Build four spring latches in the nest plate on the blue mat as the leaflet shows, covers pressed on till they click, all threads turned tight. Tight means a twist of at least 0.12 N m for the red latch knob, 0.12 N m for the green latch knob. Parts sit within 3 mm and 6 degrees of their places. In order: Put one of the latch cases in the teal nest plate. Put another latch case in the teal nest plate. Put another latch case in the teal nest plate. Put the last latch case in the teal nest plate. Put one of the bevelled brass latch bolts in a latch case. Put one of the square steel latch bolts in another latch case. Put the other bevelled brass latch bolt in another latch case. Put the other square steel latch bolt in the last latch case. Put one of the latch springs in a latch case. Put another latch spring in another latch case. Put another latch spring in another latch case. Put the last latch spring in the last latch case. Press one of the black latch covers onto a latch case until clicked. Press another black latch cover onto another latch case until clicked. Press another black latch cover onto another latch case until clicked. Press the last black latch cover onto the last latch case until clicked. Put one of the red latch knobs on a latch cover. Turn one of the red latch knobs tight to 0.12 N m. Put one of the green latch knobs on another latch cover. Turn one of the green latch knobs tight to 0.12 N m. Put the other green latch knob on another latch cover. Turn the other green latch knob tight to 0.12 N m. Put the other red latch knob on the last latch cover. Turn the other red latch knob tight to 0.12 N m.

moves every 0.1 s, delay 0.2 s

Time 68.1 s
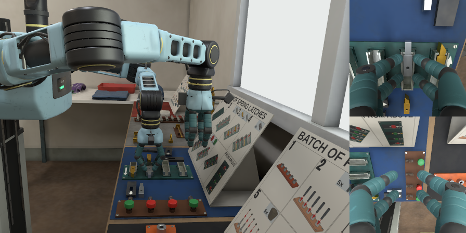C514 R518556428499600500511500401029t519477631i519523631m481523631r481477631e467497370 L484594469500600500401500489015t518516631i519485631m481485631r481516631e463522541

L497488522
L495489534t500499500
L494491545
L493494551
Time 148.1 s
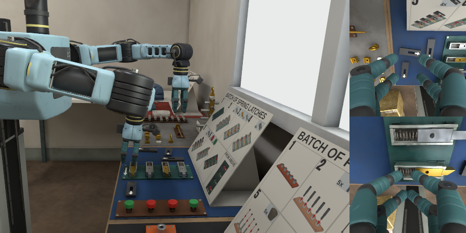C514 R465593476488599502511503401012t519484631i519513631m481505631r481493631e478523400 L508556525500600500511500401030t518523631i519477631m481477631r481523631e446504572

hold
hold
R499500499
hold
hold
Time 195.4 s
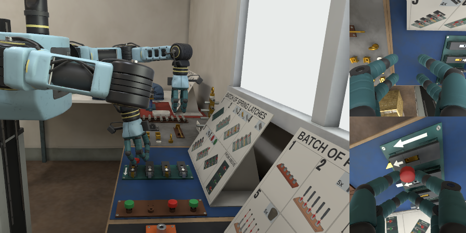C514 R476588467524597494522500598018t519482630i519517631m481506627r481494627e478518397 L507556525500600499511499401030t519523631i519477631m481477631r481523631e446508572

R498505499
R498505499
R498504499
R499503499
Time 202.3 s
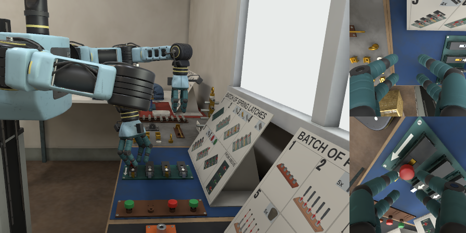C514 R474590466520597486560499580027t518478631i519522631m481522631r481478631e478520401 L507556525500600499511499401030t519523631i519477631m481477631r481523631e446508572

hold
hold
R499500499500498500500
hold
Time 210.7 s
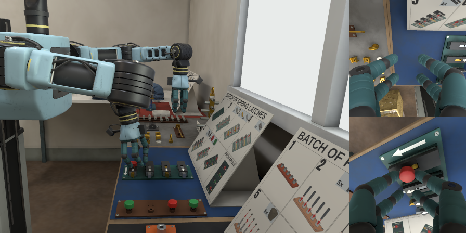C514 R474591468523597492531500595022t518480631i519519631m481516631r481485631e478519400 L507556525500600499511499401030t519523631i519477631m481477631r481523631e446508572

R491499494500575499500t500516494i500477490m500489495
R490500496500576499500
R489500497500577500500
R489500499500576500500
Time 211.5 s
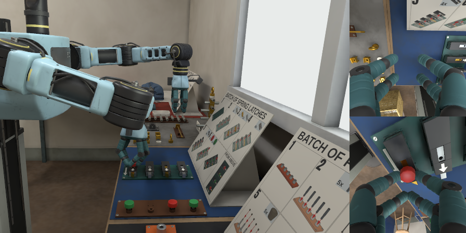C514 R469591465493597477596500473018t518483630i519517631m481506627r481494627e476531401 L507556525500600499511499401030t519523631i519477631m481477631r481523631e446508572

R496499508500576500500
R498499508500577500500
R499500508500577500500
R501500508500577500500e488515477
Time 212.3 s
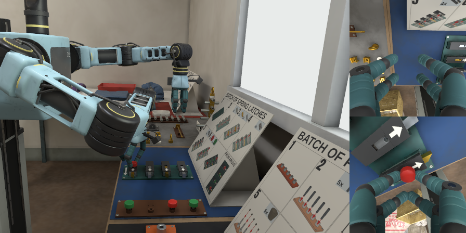C514 R467591471480597512448500415018t518483631i519517631m481506627r481494627e470540388 L507556525500600499511499401030t519523631i519477631m481477631r481523631e446508572

R508499502501576500500
R509500500501577500500
R508500498501575500500
R507499497501567500500i499477490
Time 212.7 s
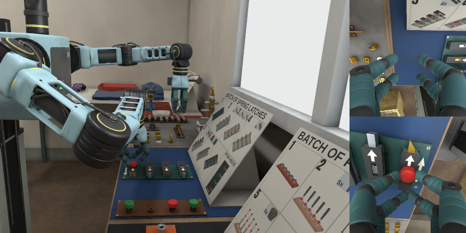C514 R469591473494597523404500474018t518483630i519517631m481506627r481494627e466545384 L507556525500600499511499401030t519523631i519477631m481477631r481523631e446508572

R505499496500555500500i499477490
R503499497500536500500i499477490
Ri498477490
Rt501515494i498477490
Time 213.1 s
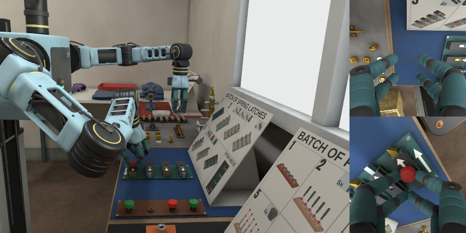C514 R473591472514597520418500558018t518483631i519517631m481506627r481494627e463550386 L507556525500600499511499401030t519523631i519477631m481477631r481523631e446508572

Ri498477490
Ri498477490
Ri498477490
Rt500508498i499488496m500495498r500505498
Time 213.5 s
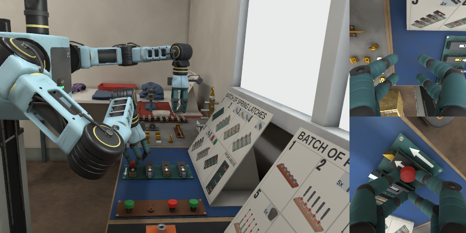C514 R473591472517597517429500570018t519483630i519517631m481506627r481494627e463551387 L507556525500600499511499401030t519523631i519477631m481477631r481523631e446508572

R499499500500498500500t499500500i500501500m500501500r500501500
R498498501500490500500t500498500i500502500m500502500r500498500
R497497501500478500500t500496500i500504500m500504500r500496500
R495495502500461500500m500503500r500496500
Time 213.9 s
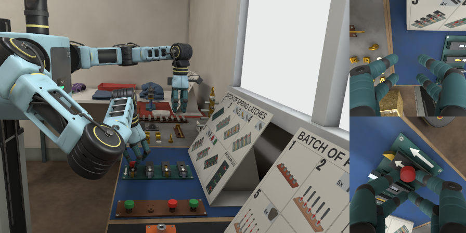C514 R473591472516597518428500569020t519482631i519519631m481507627r481494627e463551387 L507556525500600499511499401030t519523631i519477631m481477631r481523631e446508572

R493494502500445500500
R491494501500434500500m500507502r500493502
R490495500501428500500m500509503r500491503
R490496498501425500500m500510503r500491503
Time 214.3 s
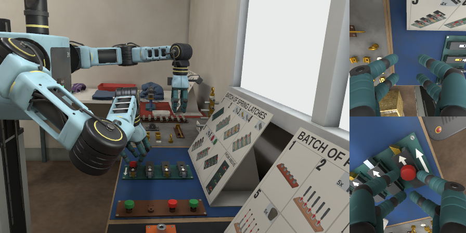C514 R472590473507597522405500530027t519479631i519522631m481510627r481490627e464548385 L507556525500600499511499401030t519523631i519477631m481477631r481523631e446508572

R491497497501424500500r500493502
R491498495500424500500t500499500m500505501r500495501
R492499494500424500500
R493499492500424501500
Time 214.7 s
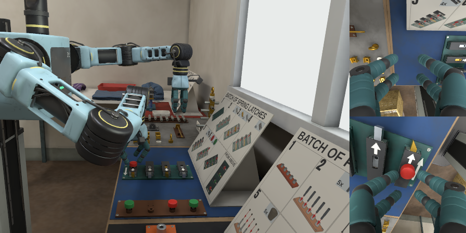C514 R468589472488597520414500449027t519479631i519522631m481519630r481481630e468543385 L507556525500600499511499401030t519523631i519477631m481477631r481523631e446508572

R496499491500424501500
R498499490500424501500
R500499490500424500500
R501499490500424500500
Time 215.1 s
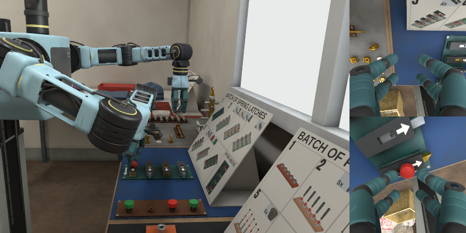C514 R466589470476597504482500402028t519478631i519522631m481521631r481479631e471538390 L507556525500600499511499401030t519523631i519477631m481477631r481523631e446508572

R503500491500424500500
R505500492500424500500
R507499494500424500500
R508499495500424500500
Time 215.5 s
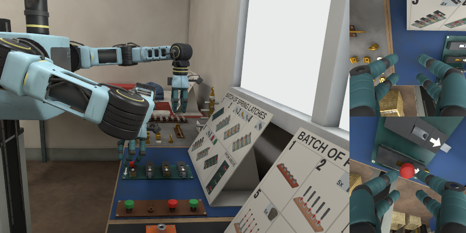C514 R467589466482597485563500422028t519478631i519522631m481522631r481479631e475534397 L507556525500600499511499401030t519523631i519477631m481477631r481523631e446508572

R508499497499424500500
R509499499499424500500
R509500501499424500500
R508502503499424500500
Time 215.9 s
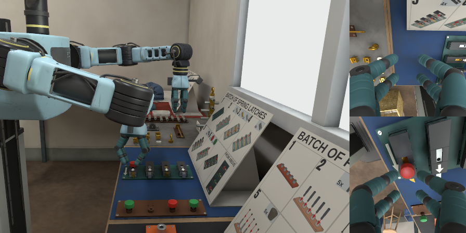C514 R470589465500597476600499497028t519478631i519522631m481522631r481479631e477528402 L507556525500600499511499401030t519523631i519477631m481477631r481523631e446508572

R507504505500424500500
R505505505500429500500
R503505505500437500500
R501504504500453500500
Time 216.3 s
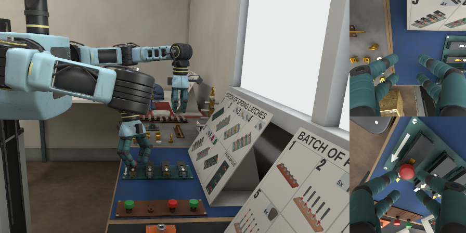C514 R474590466518597484568500574028t519478631i519522631m481522631r481478631e478522402 L507556525500600499511499401030t519523631i519477631m481477631r481523631e446508572

R500502503500472500500
R500501501
hold
hold
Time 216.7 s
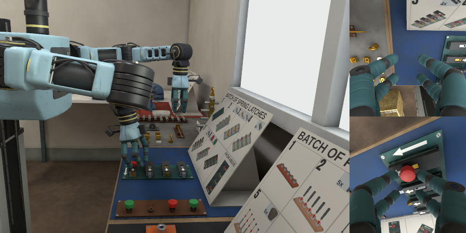C514 R475591468524597494526500597028t519478631i519522631m481522631r481478631e478519399 L507556525500600499511499401030t519523631i519477631m481477631r481523631e446508572

hold
Rt500505500i500495500m500496500r500504500
hold
R499500499500501500500t500505500
R499500499500504500500i500500501m500496500r500504500
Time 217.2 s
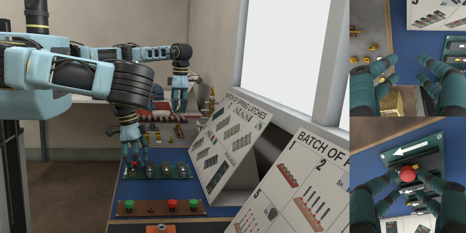C514 R475591468524597495522500598027t519478631i519522631m481521631r481479631e478519399 L507556525500600499511499401030t519523631i519477631m481477631r481523631e446508572

R498500498500515500500t500499500i500501500m500496501r500504501
R498500496500528500500t500499500
R497500495500546500500t500506498i500490497m500494498r500506498e499514508
R495499493500561500500t500513496i500480493m500486494r500514494e498518508
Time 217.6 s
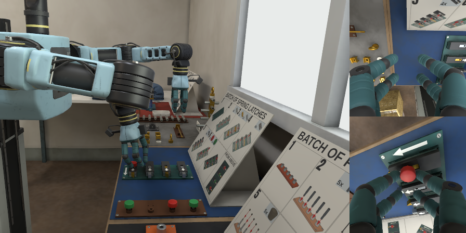C514 R474591467524597494527500596022t519482631i519520632m481516631r481484631e478519399 L507556525500600499511499401030t519523631i519477631m481477631r481523631e446508572

R493499493500570500500t500518493i500475489m500480490r500520490e497520507
R491499494500574500500m500484492r500516492e496520506
R490499496499576499500i500476489e495521503
R490500498499577499500e495520499
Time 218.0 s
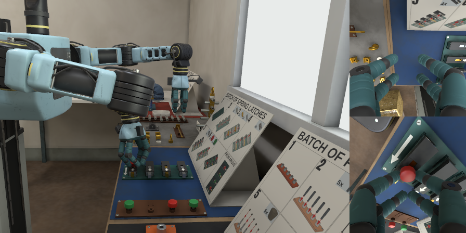C514 R473591466517597483570500571019t519483631i519518631m481508628r481492628e478524402 L507556525500600499511499401030t519523631i519477631m481477631r481523631e446508572

R490500500500577499500
R490500501500576500500
R491500503500576500500
R492500505500576500500
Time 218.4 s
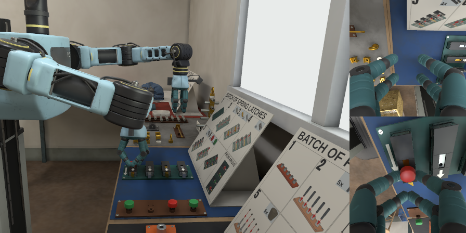C514 R470591465496597476599500483018t519483631i519517631m481506627r481494627e476531402 L507556525500600499511499401030t519523631i519477631m481477631r481523631e446508572

R494500506500577500500
R496500507500577500500
R497500508500577500500
R499500509500577500500
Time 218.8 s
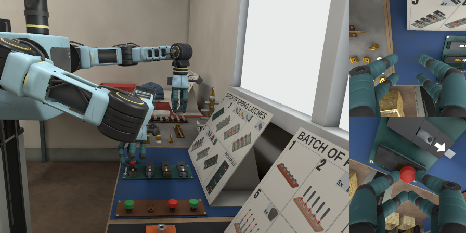C514 R467591467479597488552500414018t519483631i519518631m481506627r481494627e474536397 L507556525500600499511499401030t519523631i519477631m481477631r481523631e446508572

R502499509500577500500
R504499508500577500500
R505500506500577500500
R507500505501577500500
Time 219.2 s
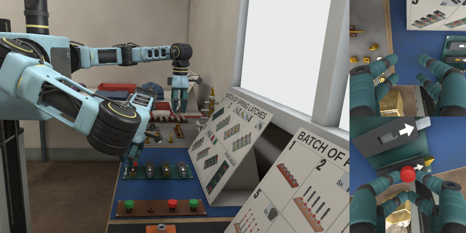C514 R466591470477597508468500405018t519483631i519518631m481506627r481494627e471540390 L507556525500600499511499401030t519523631i519477631m481477631r481523631e446508572

R508500504501576500500e486517489
R508499502501576500500
R509499500501577500500
R508500498501575500500
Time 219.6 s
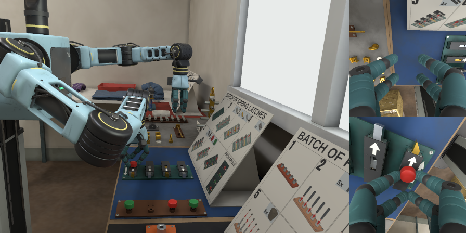C514 R469592473491597522407500463018t519483631i519518631m481506627r481494627e467544385 L507556525500600499511499401030t519523631i519477631m481477631r481523631e446508572

R507499497501567500500
R505500496500555500500
R503499497500536500500
hold
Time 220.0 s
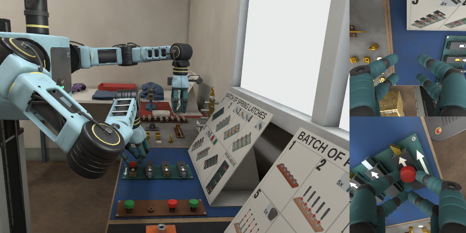C514 R472592473511597522410500544018t519483631i519518631m481506627r481494627e463551385 L507556525500600499511499401030t519523631i519477631m481477631r481523631e446508572

hold
hold
hold
hold
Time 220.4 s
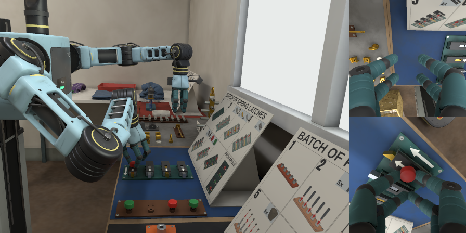C514 R473592472517597518428500569018t519483631i519518631m481506627r481494627e461553387 L507556525500600499511499401030t519523631i519477631m481477631r481523631e446508572

R498499499500498500500t500508497i500487495m500495497r500505497
R498499500500495500500t500501500i500501500m500501500r500501500
R497498501500484500500t500498500i500502500m500502500r500498500
R496496502500471500500t500496500i500504500m500504500r500496500
R494494502500453500500t500495500i500503500m500504500r500495500
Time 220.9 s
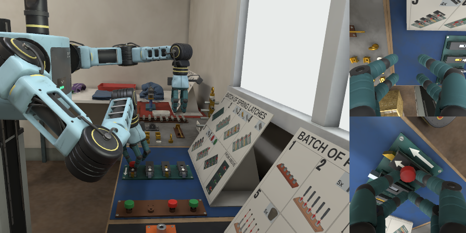C514 R473591472516597518427500568019t519483631i519518631m481506627r481494627e461553387 L507556525500600499511499401030t519523631i519477631m481477631r481523631e446508572

R492493502500439500500m500503500
R491494500500430500500t500499500i500501500m500508502r500492502
R490495499501426500500m500509503r500491503
R490497497501425500500m500509503r500491503
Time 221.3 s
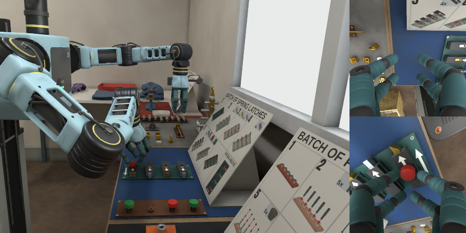C514 R472590473509597522408500539027t519479631i519522631m481510627r481490627e464549385 L507556525500600499511499401030t519523631i519477631m481477631r481523631e446508572

R491498496501424501500m500507502r500493502
R492499494500424501500
R493499493500424500500
R495499491500424500500
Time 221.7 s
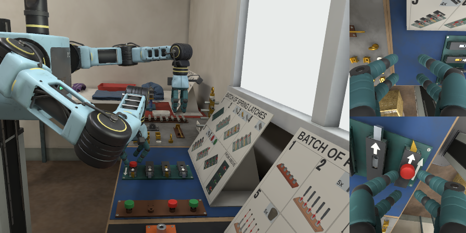C514 R468589472488597520414500449028t519478631i519522631m481519630r481481630e467543385 L507556525500600499511499401030t519523631i519477631m481477631r481523631e446508572

R497499491501424500500
R499499490500424501500
R501499490500424501500
R502499491500424500500
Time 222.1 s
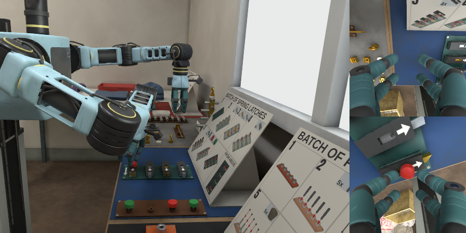C514 R466589469476597504482500402028t519478631i519522631m481521631r481479631e471539391 L507556525500600499511499401030t519523631i519477631m481477631r481523631e446508572

R504499492500424500500
R506499493500424500500
R507499494500424500500
R508499496500424500500
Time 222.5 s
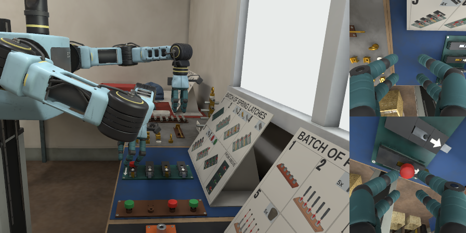C514 R467589467480597487554500416028t519478631i519522631m481521631r481479631e475534398 L507556525500600499511499401030t519523631i519477631m481477631r481523631e446508572

R509500498499424500500
R509500500499424500500r500499500
R508501502499424500500
R507503504500424500500
